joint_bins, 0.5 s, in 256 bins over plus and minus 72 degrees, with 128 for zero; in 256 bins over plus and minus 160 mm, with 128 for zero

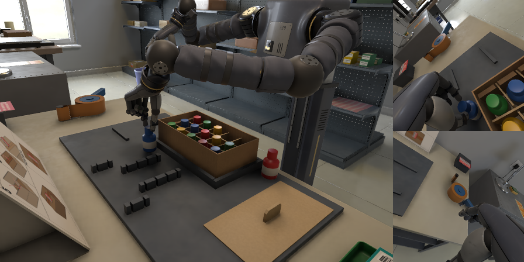R joints 56 58 -38 130 57 -98 54, 472 -246 191, 0 0 -100, 100 0 0, 96, tips 15 -12 123, 21 106 124, 4 106 125, -13 107 122, -28 104 102. L joints 72 31 -62 61 96 -74 -53, 650 159 90, 0 0 -100, -25 97 0, 12, tips 15 -28 124, 15 -66 125, 6 -44 74, -10 -40 66, -21 -39 59. Torso joints 632. Base. Camera 824 847 386, -38 -83 -41, -91 41 3

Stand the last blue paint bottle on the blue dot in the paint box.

128 128 128 128 128 128 128 255 128 128 128 128 128 128 128 128 128 128 128 128 128 128 128 127 128 128 128 128 129 127 0 128 120 127 129 136 127 128 128 127 128 128 127 128 128 126 128 128 128 128
